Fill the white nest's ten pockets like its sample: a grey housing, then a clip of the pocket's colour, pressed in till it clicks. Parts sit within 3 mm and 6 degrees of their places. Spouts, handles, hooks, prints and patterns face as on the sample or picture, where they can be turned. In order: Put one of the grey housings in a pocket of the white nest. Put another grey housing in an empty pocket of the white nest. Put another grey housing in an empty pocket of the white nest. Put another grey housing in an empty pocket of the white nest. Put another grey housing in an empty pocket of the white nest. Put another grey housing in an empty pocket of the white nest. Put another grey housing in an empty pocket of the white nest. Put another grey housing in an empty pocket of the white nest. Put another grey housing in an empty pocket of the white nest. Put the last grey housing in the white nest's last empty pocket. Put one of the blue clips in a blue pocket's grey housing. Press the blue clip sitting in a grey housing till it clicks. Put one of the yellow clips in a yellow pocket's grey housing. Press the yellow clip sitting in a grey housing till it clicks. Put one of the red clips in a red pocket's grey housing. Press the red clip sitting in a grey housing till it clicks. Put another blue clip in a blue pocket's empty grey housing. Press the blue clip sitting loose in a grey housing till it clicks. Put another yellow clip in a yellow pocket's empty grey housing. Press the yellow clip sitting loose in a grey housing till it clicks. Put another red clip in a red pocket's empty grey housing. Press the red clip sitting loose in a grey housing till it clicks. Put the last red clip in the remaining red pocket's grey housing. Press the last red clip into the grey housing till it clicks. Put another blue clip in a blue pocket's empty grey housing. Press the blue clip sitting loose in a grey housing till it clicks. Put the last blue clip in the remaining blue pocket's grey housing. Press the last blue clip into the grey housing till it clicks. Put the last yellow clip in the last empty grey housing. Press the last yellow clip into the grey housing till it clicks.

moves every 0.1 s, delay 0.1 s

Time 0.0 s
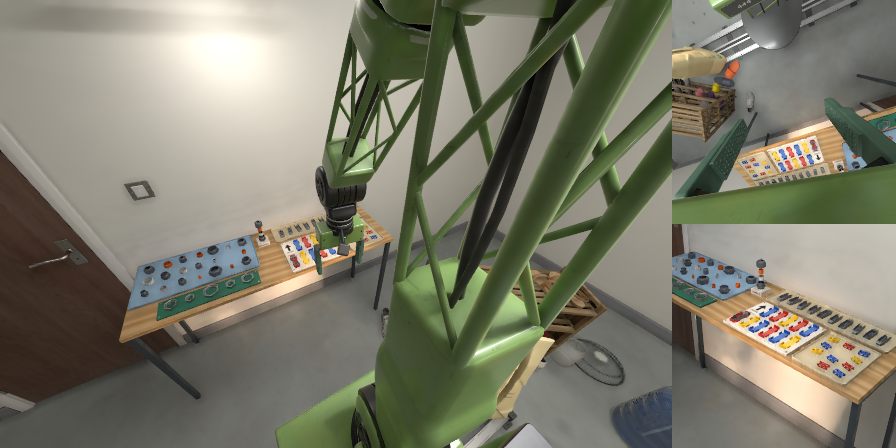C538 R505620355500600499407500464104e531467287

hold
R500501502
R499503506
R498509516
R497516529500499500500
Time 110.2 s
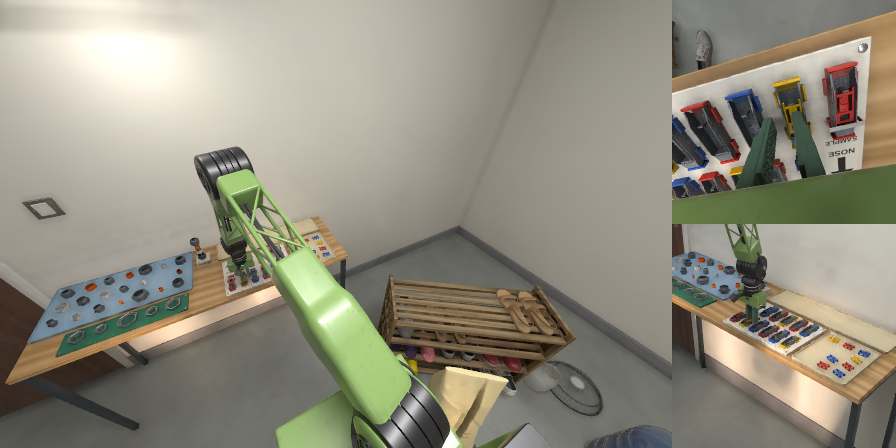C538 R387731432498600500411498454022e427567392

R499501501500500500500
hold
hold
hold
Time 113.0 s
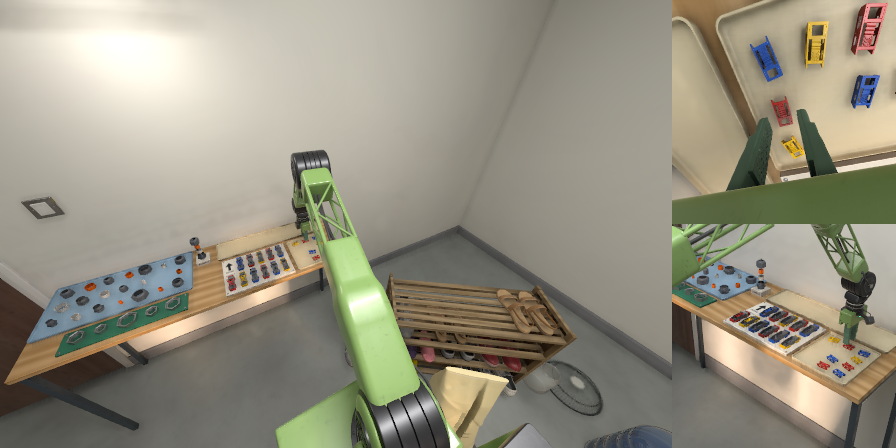C538 R454729506500600500547500412033e480582431

R500502500
hold
hold
hold
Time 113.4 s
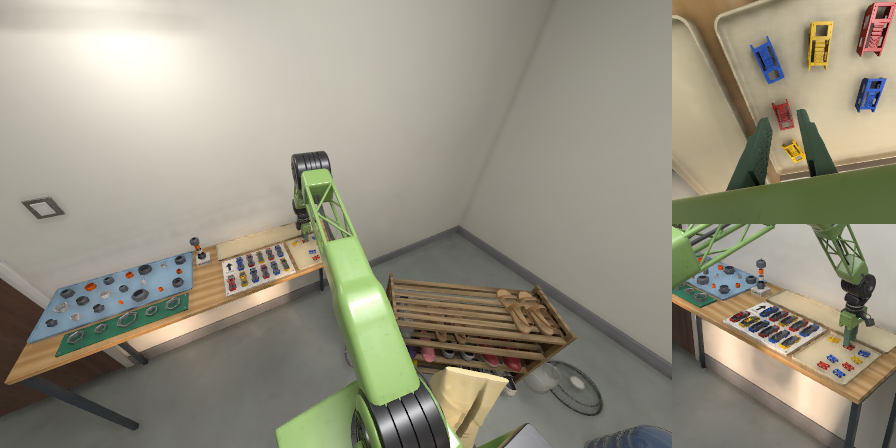C538 R454730506500600501547500412033e480582431

R500502500
R500504500
R500508500499500500500
R500510500
R500509501
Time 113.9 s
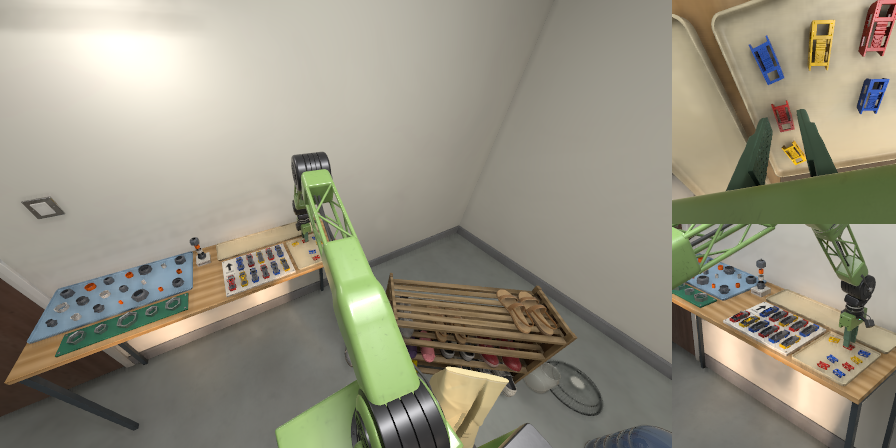C538 R454732506500600500547500412033e480585432

R499506500500500500482
hold
hold
R499499500
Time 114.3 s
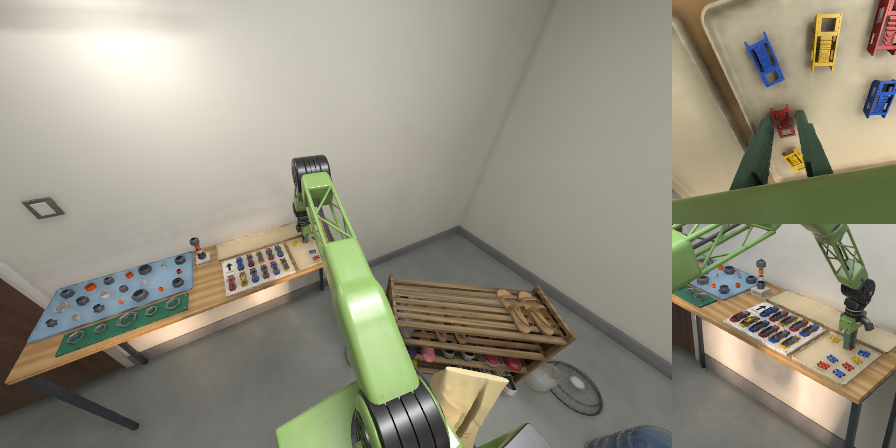C538 R454735506500600500547499412019e480586432

hold
hold
R500500500500500500496
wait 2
R500496500
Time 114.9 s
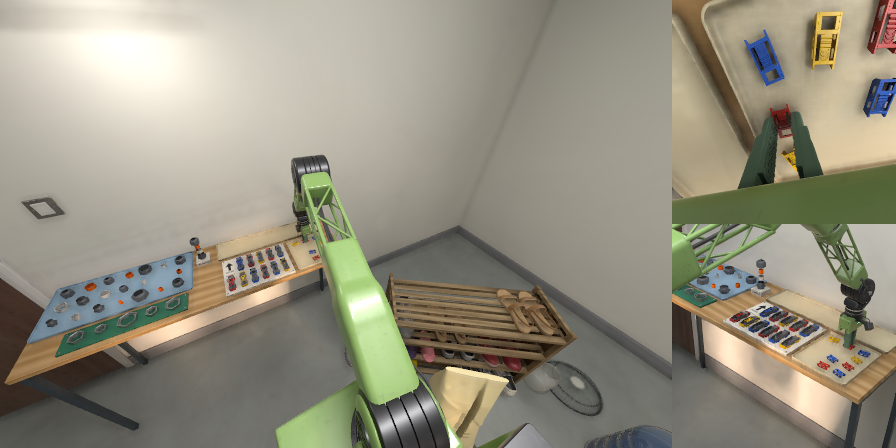C538 R453734506500600500547500412019e479586432

R499489499
R494478496500504500500
R486471491500509500500
R471475482500518500500
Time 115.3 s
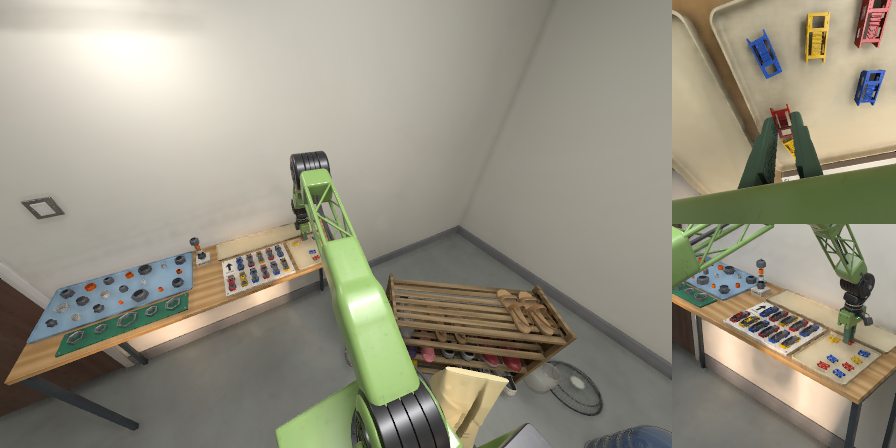C538 R451726504500600500542500409019e478579429

R458484474500527500500
R449494470500532500500
R447498468500534500500
R446500467500534500500
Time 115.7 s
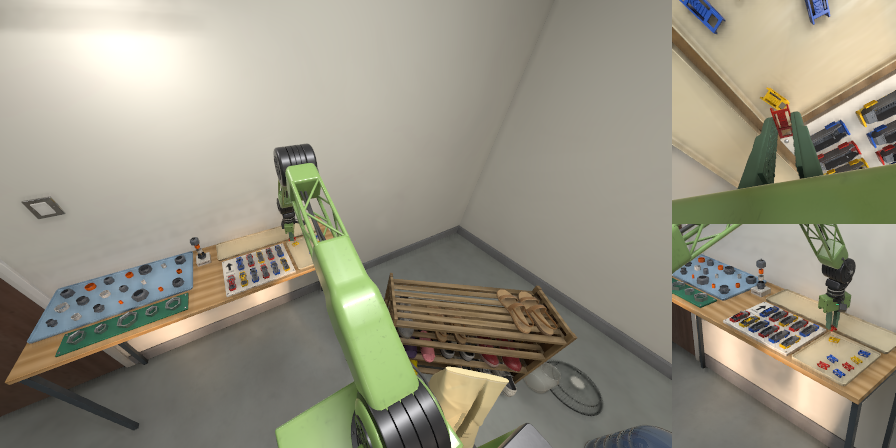C538 R431722492500600500499500400019e465573421

R446501467499534500500
R446500467499535501500
R446500468500535501500
R446500468500535500500
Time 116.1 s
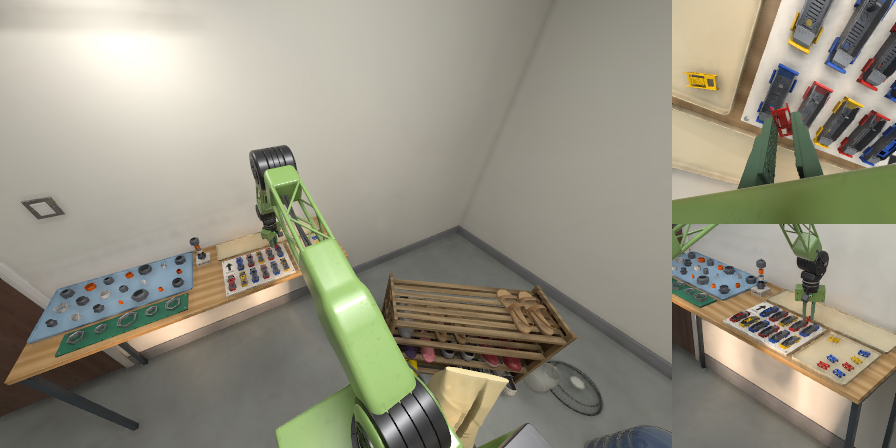C538 R408722477500600500450500413019e449572412

R447500468500534500500
R451503470500532500500
R457505473500528500500
R470509482500519501500
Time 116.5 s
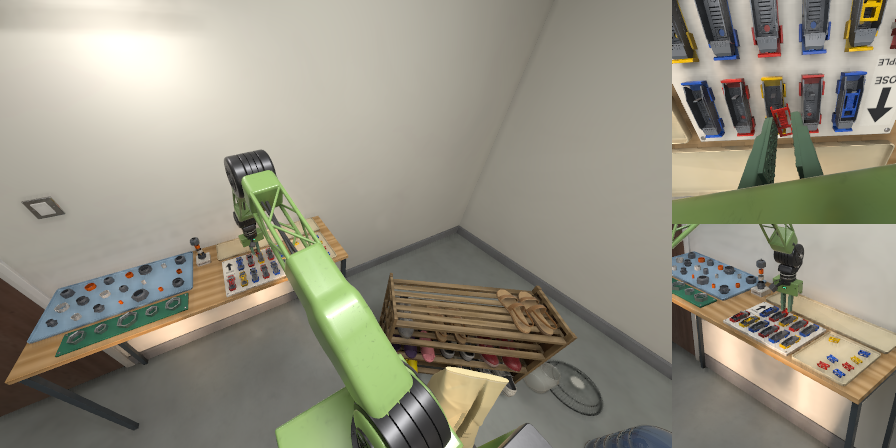C538 R388723464501600500416501445019e435574403

R484510491500511501500
R495507497
R498504499
R500501500
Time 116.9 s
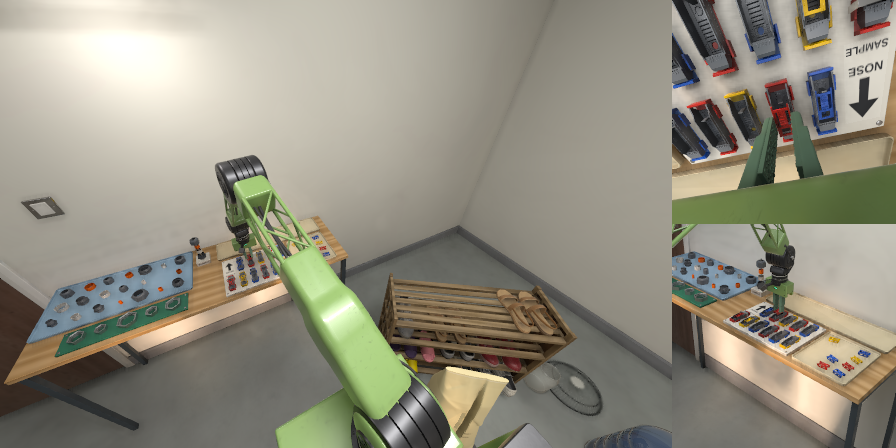C538 R384726462500600500411500453019e432576402

hold
hold
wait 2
R499502502
R499504503500501500500
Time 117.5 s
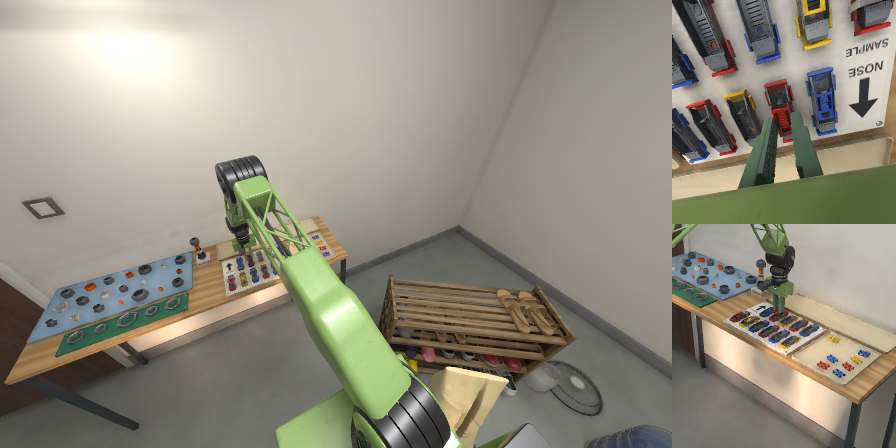C538 R383726462500600500412500453019e432577402

R499505502
R500504501
R501503501
R502503501
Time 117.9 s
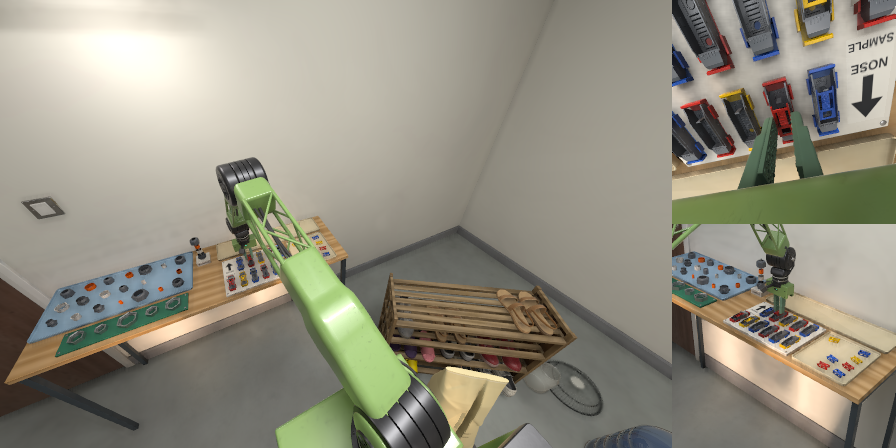C538 R383728463500600500411500454019e432579403

R501503500
R499503499
R499504499
R499503500
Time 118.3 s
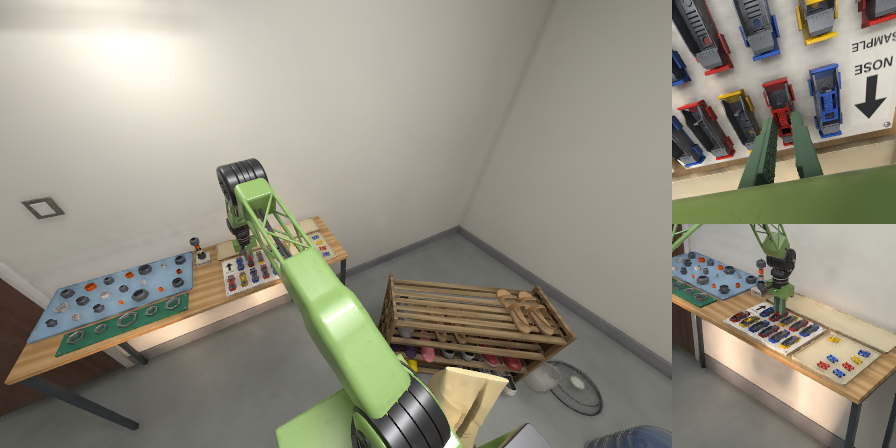C538 R383730463500600500411500454019e432580403

R500502500
hold
hold
hold
R500500500500500500510
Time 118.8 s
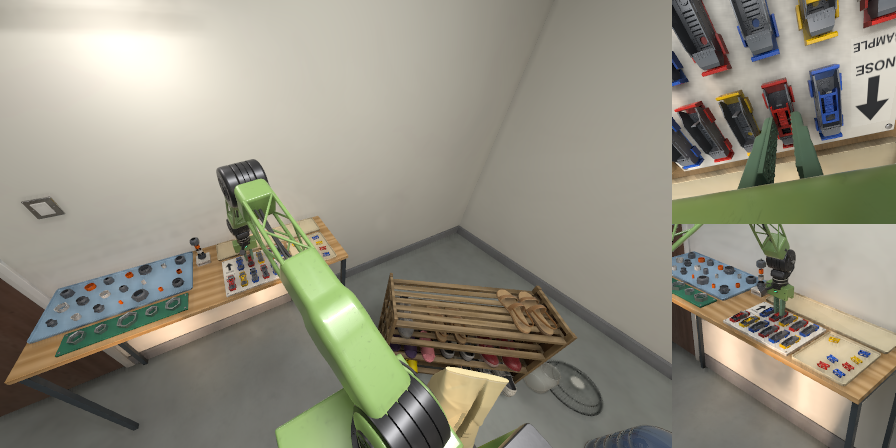C538 R383730463500600500411500454019e432580403

R500500500500500500504
hold
hold
hold
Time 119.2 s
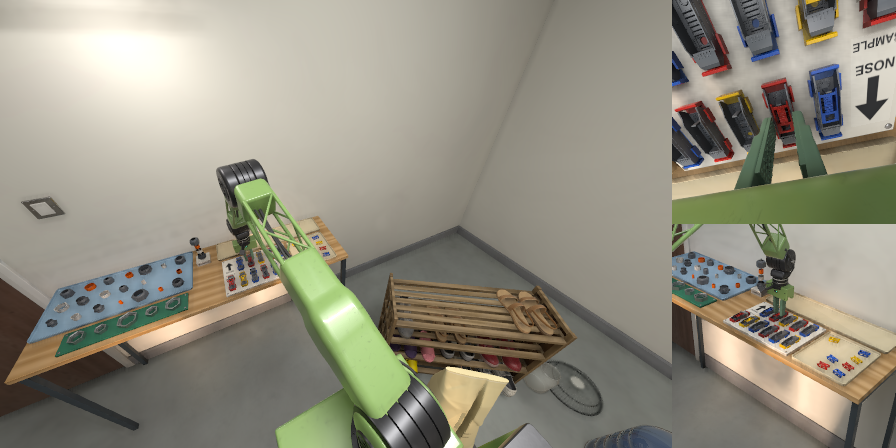C538 R383730463500600500411500454023e432580403

R501499501
R502498501
R505498502
R508499503
R508501503
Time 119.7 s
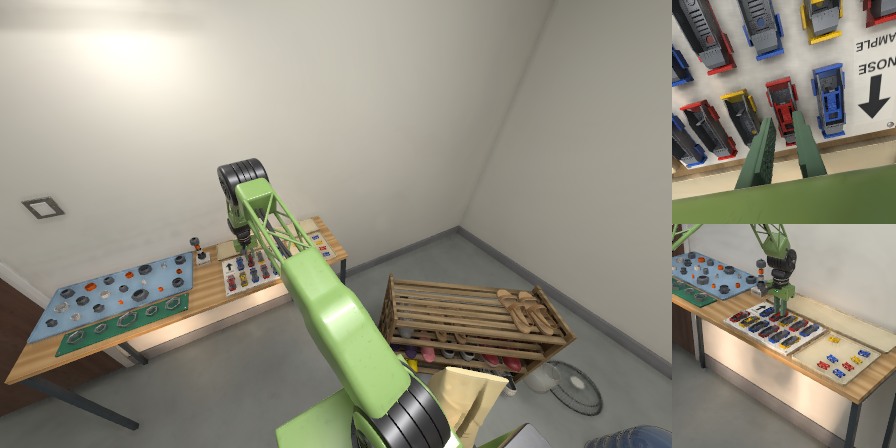C538 R385729463500600500411500454023e433579403

R505502502
R502504501
R501507500
R500507499
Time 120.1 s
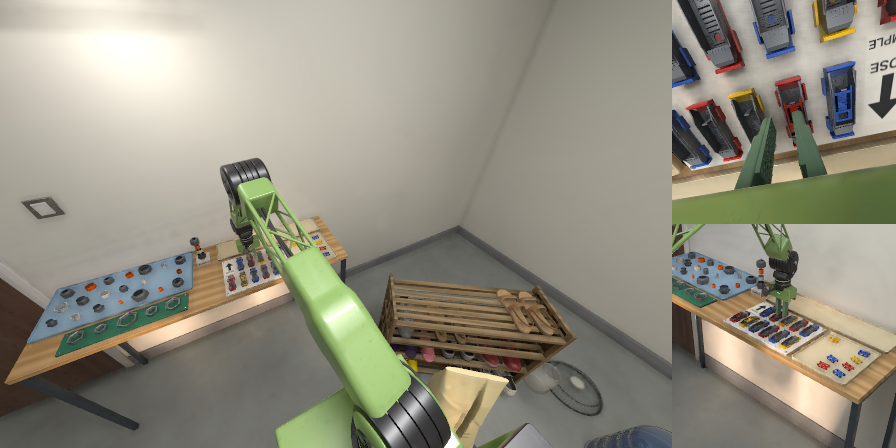C538 R387731464500600500411500454023e434579404

R501507498
R501512498
R501517498
R501517498
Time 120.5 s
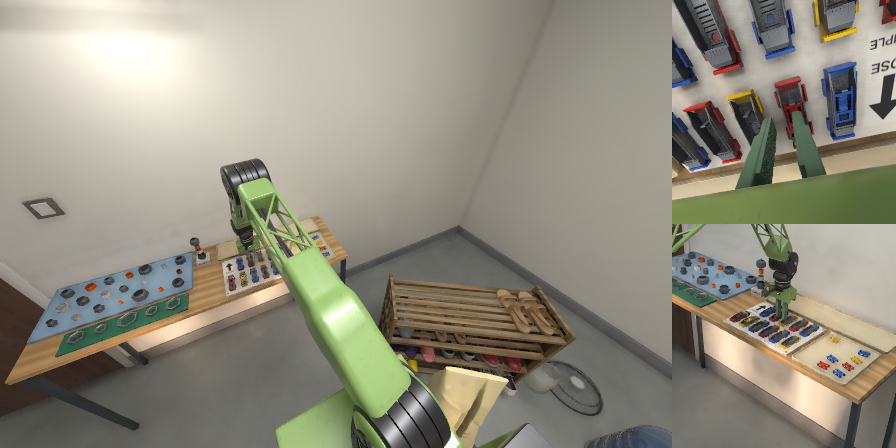C538 R386731464499600500411499454021e433580405

R502515498
R502509499
R501503499
R501502499500499498500
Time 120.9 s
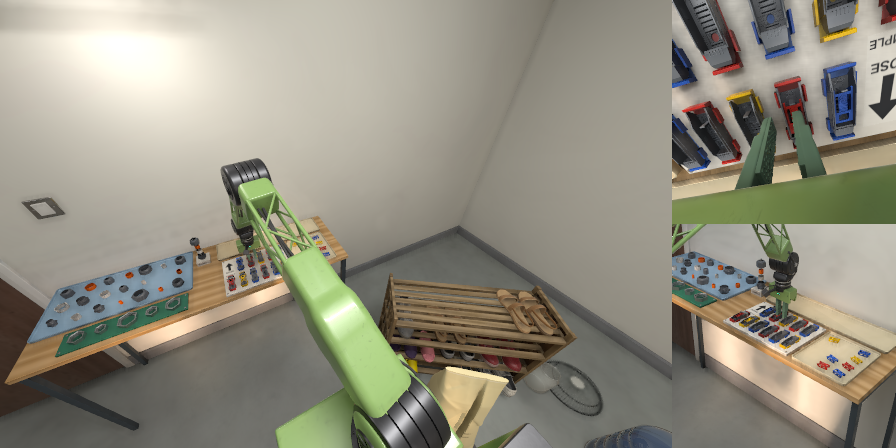C538 R387731464499600500411499454023e434580405

hold
hold
R501498499
R503492500500501499500
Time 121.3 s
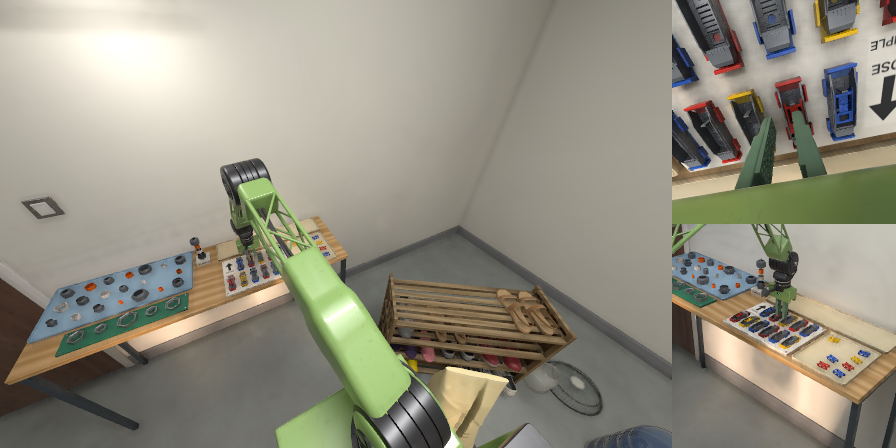C538 R387731464500600500411500454023e434580405

R510485502500507500500
R521482504500514500510
R537487508500523500500
R549494511500532500500
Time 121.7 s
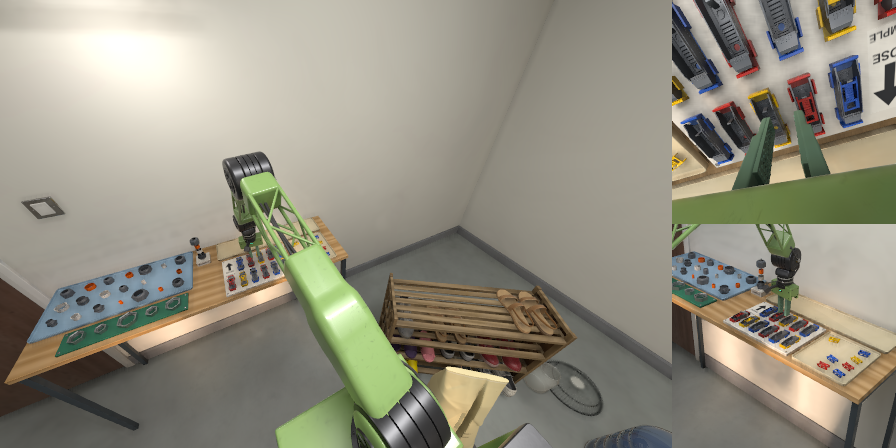C538 R396724466500600500404500472033e440573406

R557499512499537500500
R560499513500538500500
R561500512500538499500
R560501512500539499500
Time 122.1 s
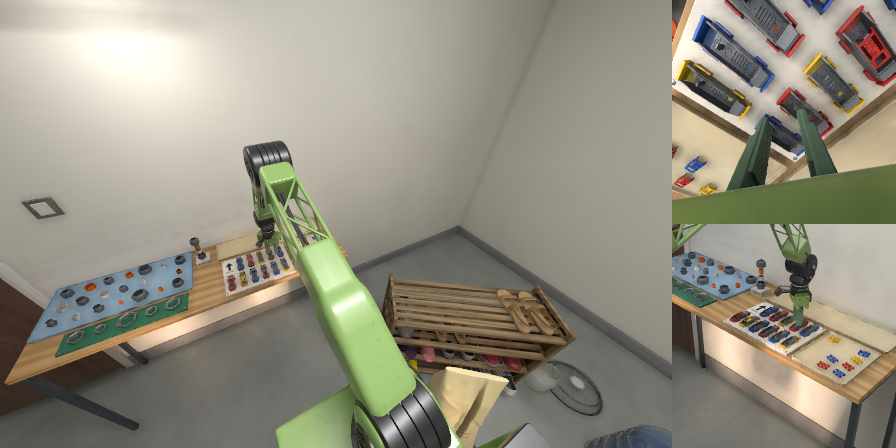C538 R417724471500600500402500520033e451568411

R559500513500539500500
R560499513500538500500
R560500512500538500500
R558501512500538500500
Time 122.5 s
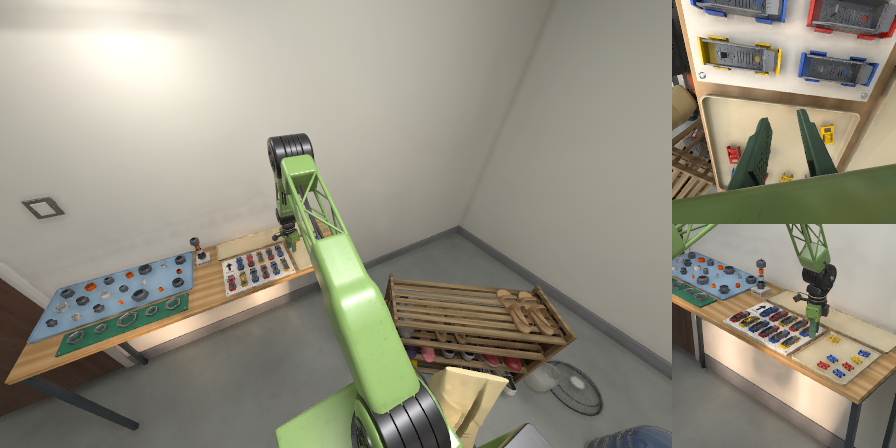C538 R446724477500600500434500575033e471564419

R554504511500535500500
R547507510500530500500
R531512507500520499500
R516513504500511499500
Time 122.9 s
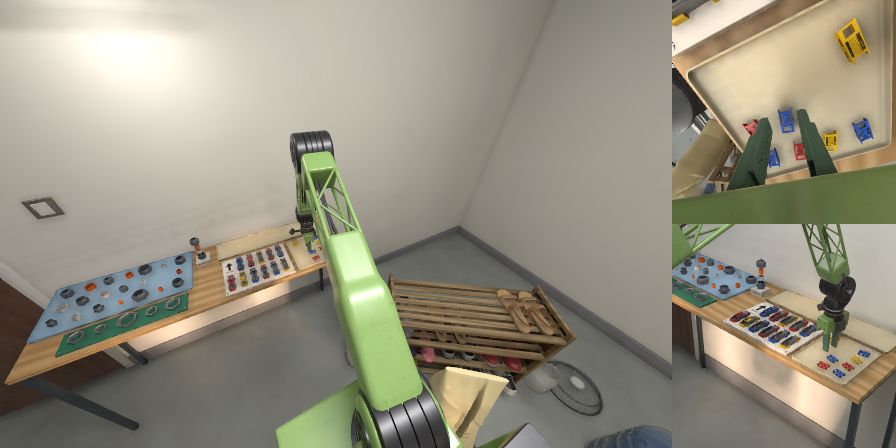C538 R465727481500600500471500596033e484564425

R505511501
R502506500
R500502500
hold
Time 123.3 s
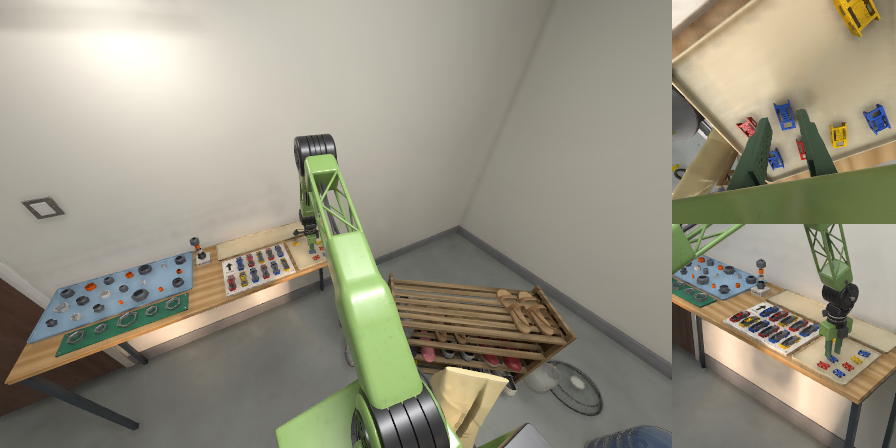C538 R467730482500600500475500597033e485567426

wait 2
R500501500
R500504500
R500508501
R500510501
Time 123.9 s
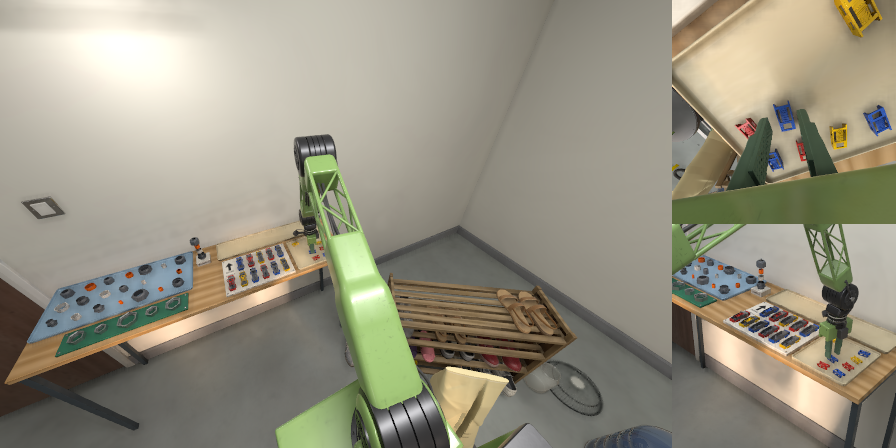C538 R466731482500600500475500597033e485568427

R500509501
R500505500500500501482
R500502500
R501501500
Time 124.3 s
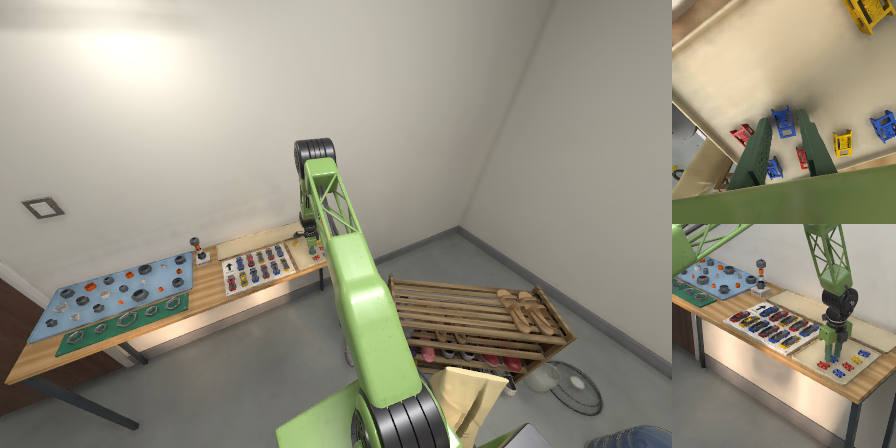C538 R467734482500600500474500597028e485570428

hold
hold
hold
R501500501500500499496
hold
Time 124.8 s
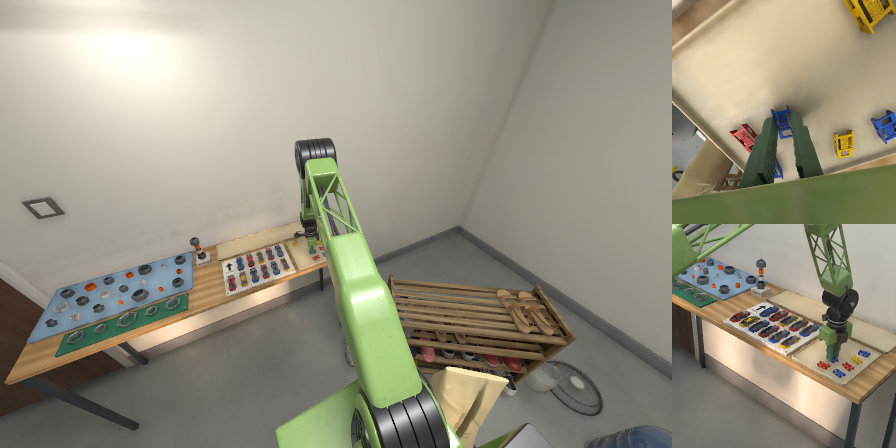C538 R467734482499600500475500597019e485570428

R500500500
hold
R499498500
R500493500
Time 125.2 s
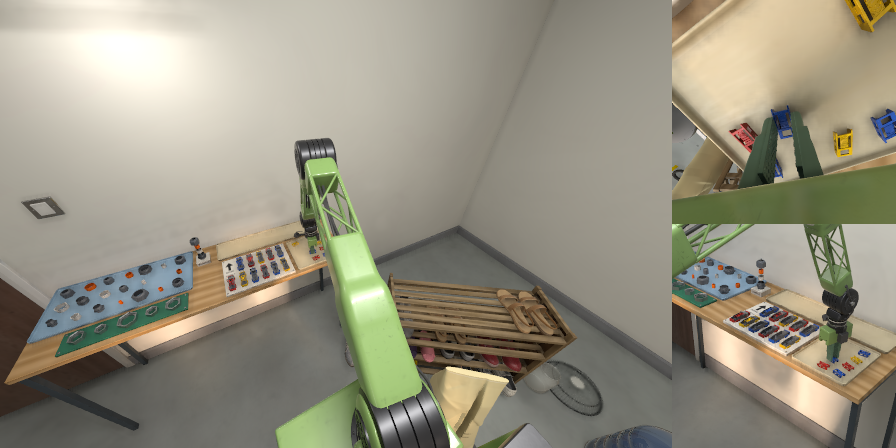C538 R467734482500600500475500597019e485570427

R496484498500498500500
R490473494500493500500
R478471486500484500500
R464479476499474500500
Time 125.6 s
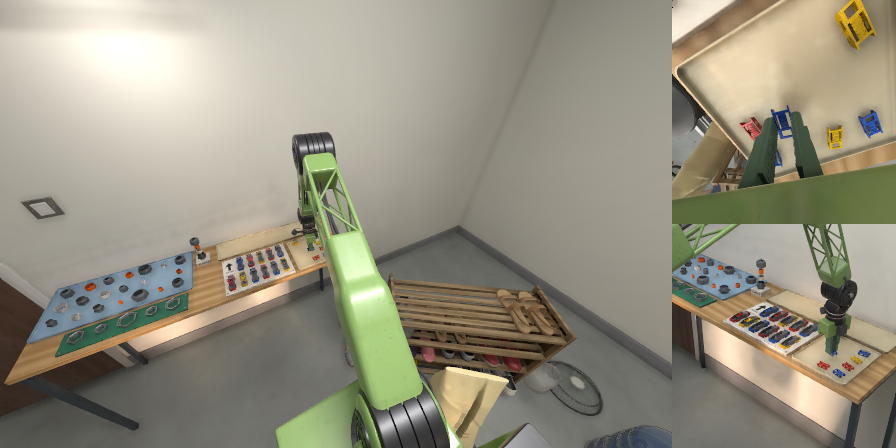C538 R464726480500600500467500595019e484565425

R453490470499466500500
R448497467500462500500
R447499466500461500500
R446500466500462500500
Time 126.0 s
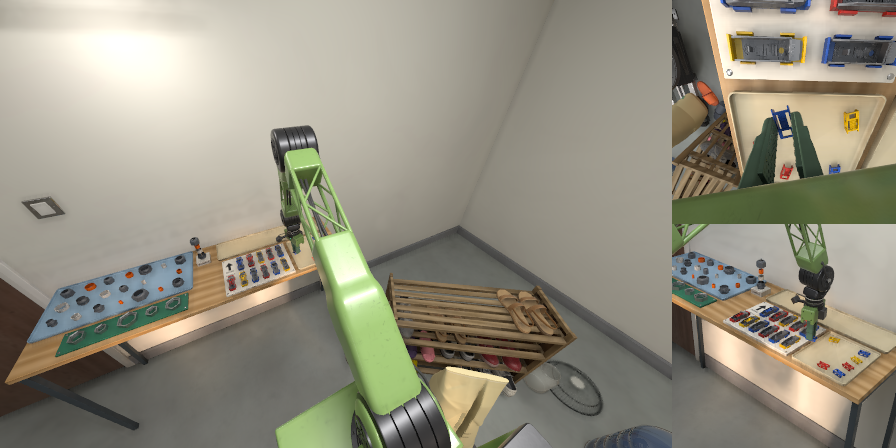C538 R444722467500600500426500567019e471558416

R446500466499462500500
R447499466499461500500
R446500467500461501500
R446500467500461501500
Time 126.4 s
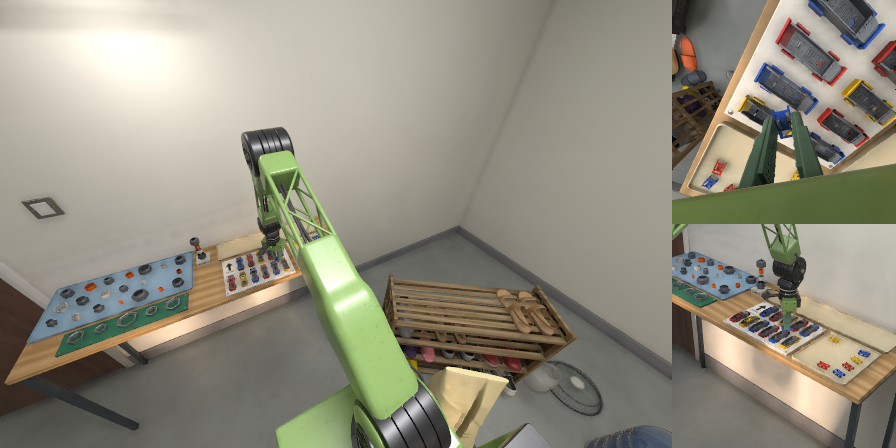C538 R419722451500600500400500509019e450557404

R449501467500462500500
R453503469500465500500
R463507476500473501500
R477509486500484501500
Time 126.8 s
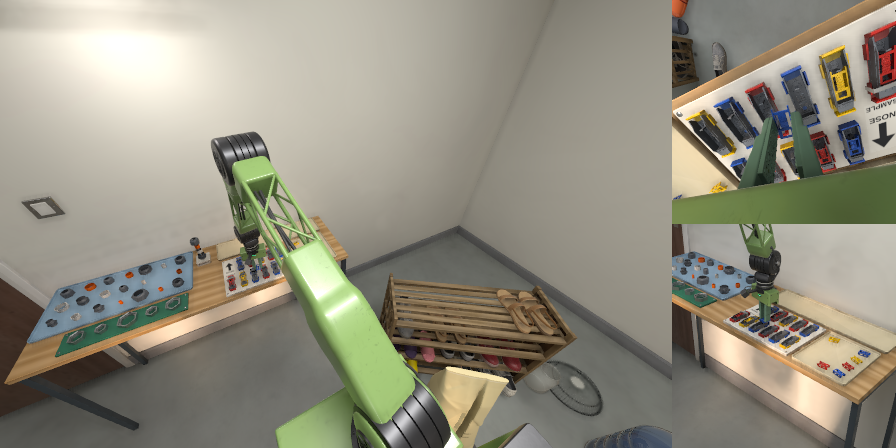C538 R400723438500600500408500460019e436559394

R490510494499492500500
R497507498
R499503500500500500500
hold
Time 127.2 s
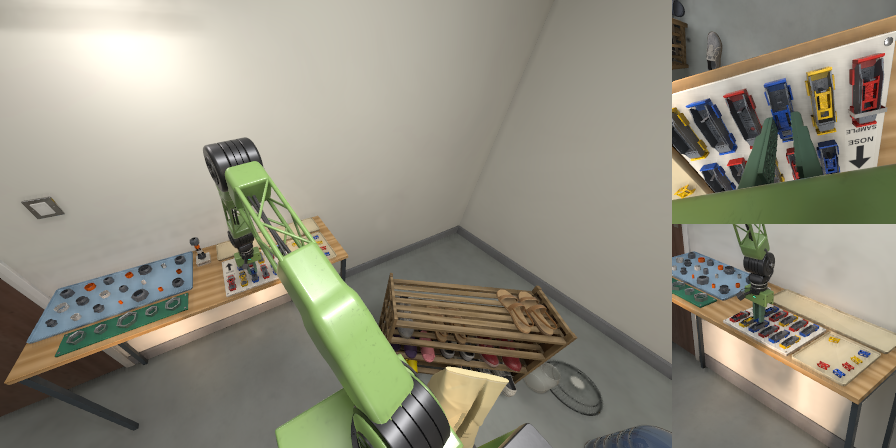C538 R397726436500600500411500454019e433561394

R500500500
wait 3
R501502500
R501504499
R501505500
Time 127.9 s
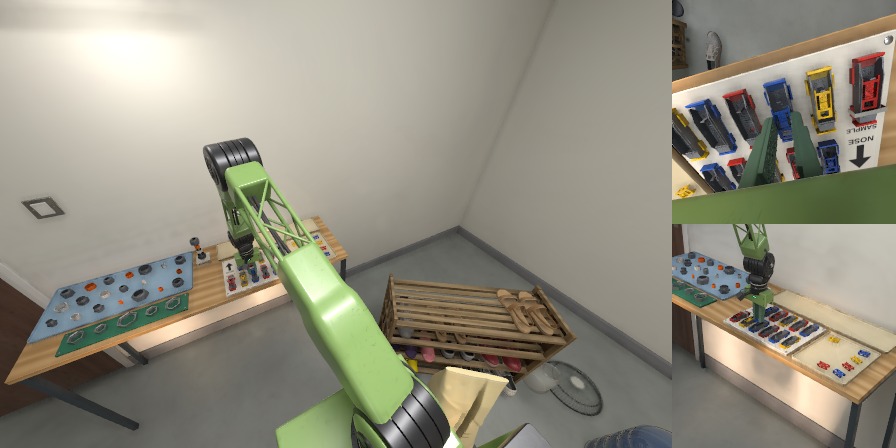C538 R397726436500600500411500454019e433562394

R500505500
R501503500
R502502501
R501502501
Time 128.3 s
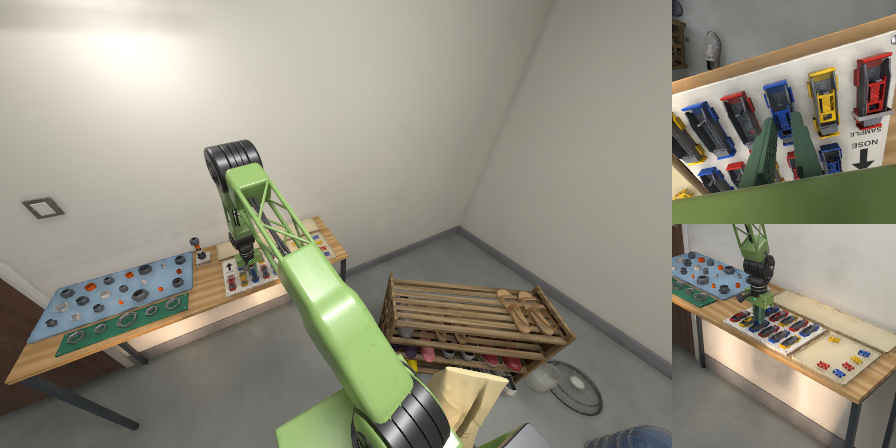C538 R397728436500600500411500454019e433563395

R499504500
R499504499
R500503499
R500502500
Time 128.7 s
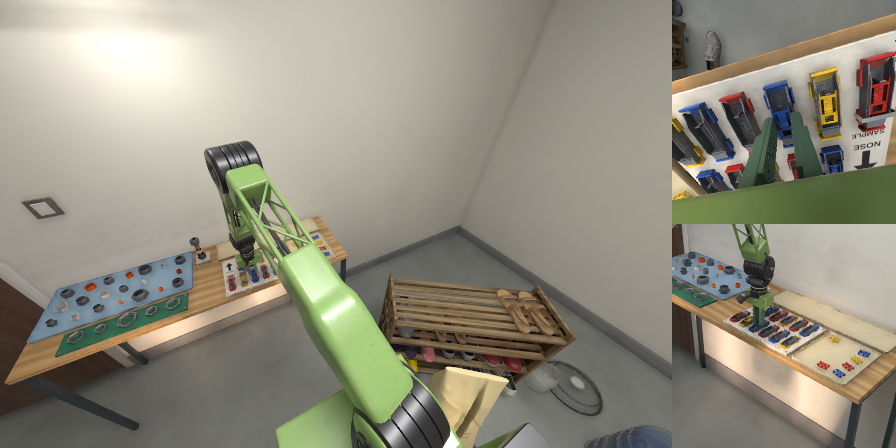C538 R397729436500600500411500454019e433564395

hold
hold
hold
R500500500500500500510
R500500500500500500504
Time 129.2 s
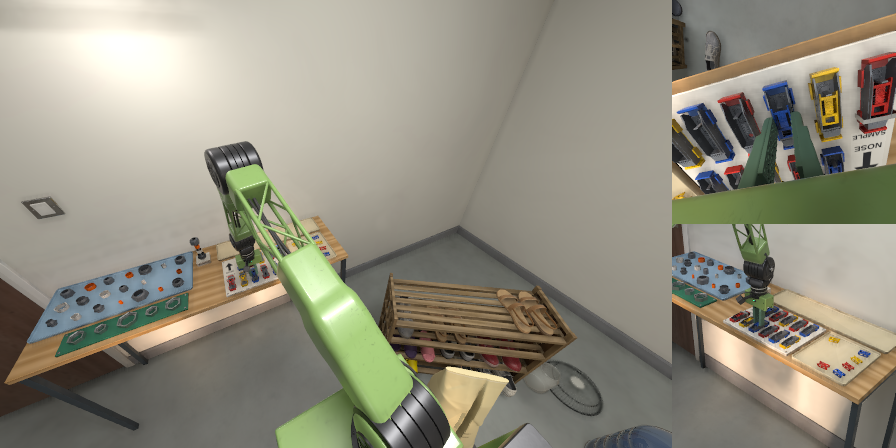C538 R397730436500600500411500454019e433564395

hold
hold
hold
hold
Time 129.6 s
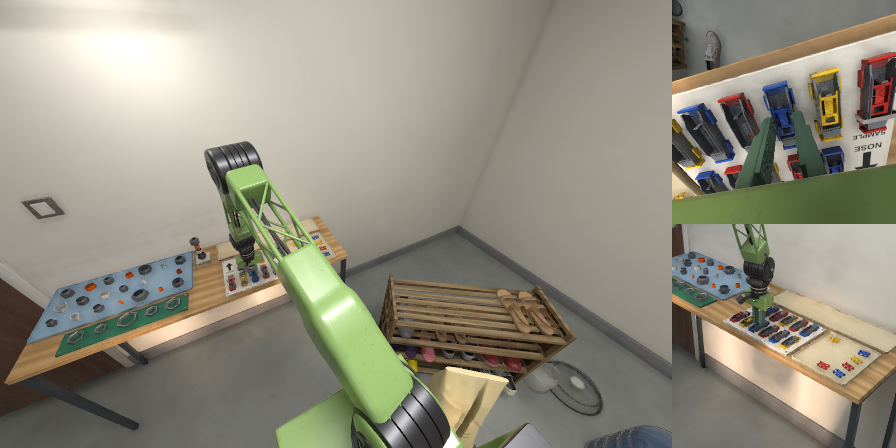C538 R397730436500600500411500454023e433564395

hold
R501498500
R503498502
R506498505
R507500505
R506501504
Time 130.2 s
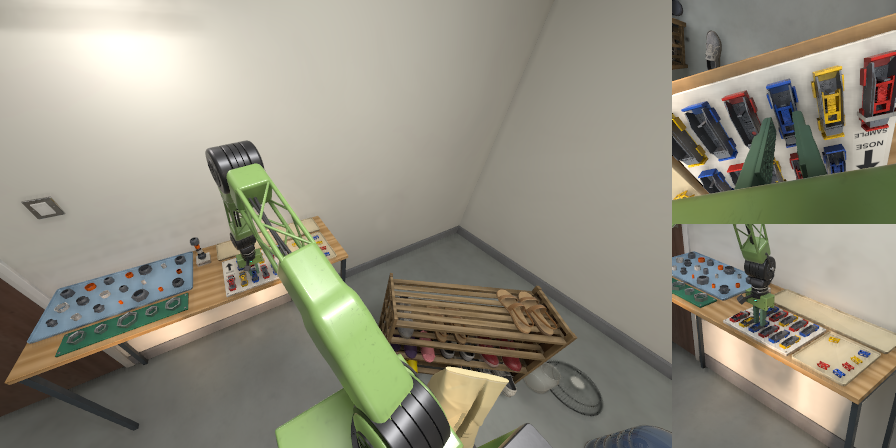C538 R399729438500600500411500454023e434564396

R503503502
R501506501
R501507499
R501506498
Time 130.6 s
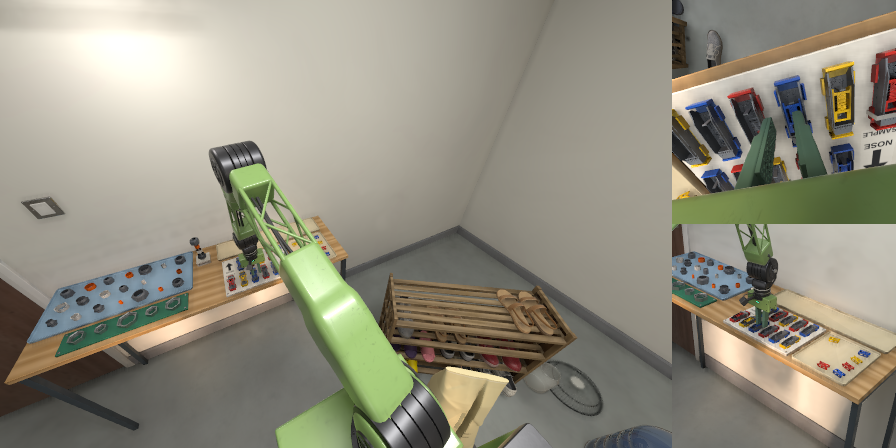C538 R400731438500600500411500454023e434565397

R502509498
R502515498
R502517498
hold
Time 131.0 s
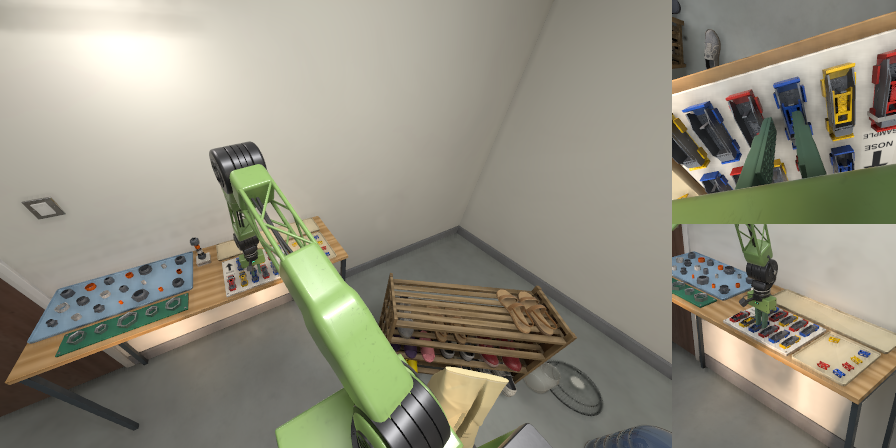C538 R399731439499600500411499454022e434565398

R502512499
R499501501500500500500
hold
hold
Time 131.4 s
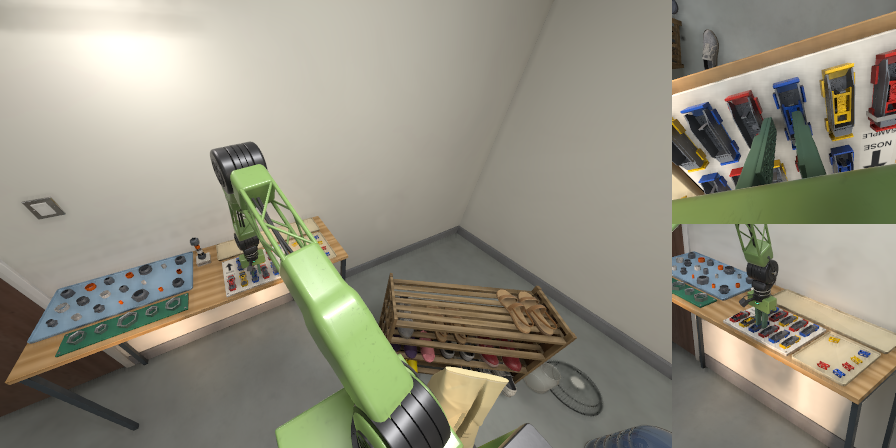C538 R399731438497600499411497454023e435565397

hold
hold
R501501500
R501497500501499498500
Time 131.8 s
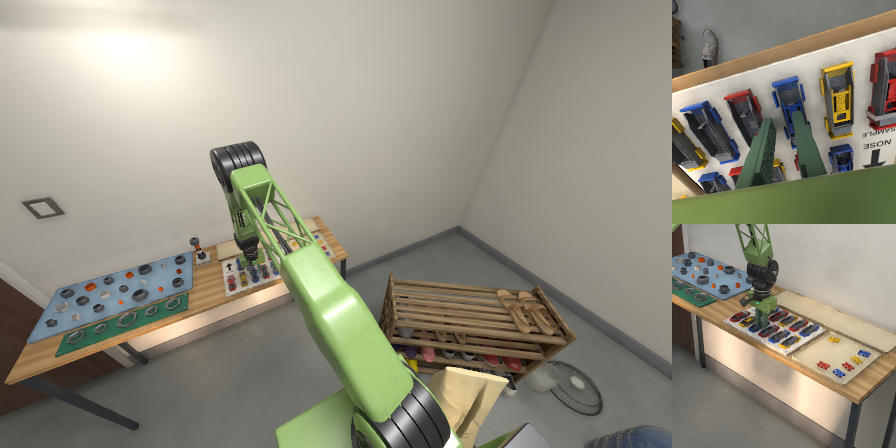C538 R399731438498600500411498454023e435565397

R503492502501498498500
R508486511501490498500
R515483521500481499510
R520488530500473500500
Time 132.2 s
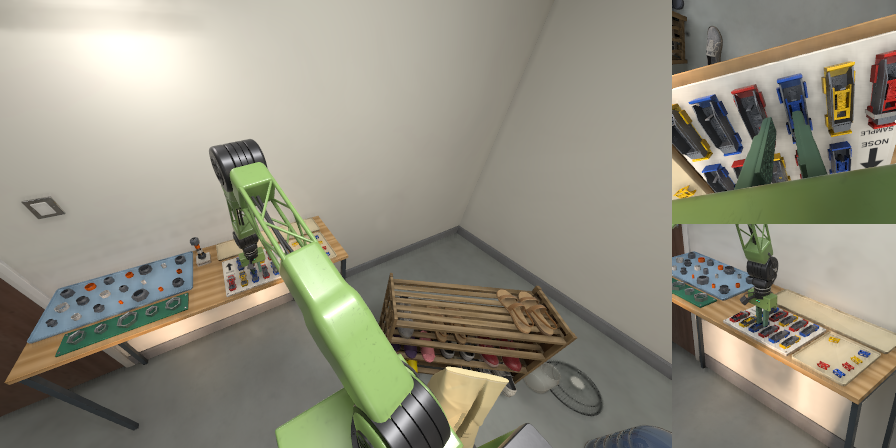C538 R402727441500600501416501445023e438562398

R524495536500468500500
R526500539500466500500
R527500539500465500500
R527500539500464500500
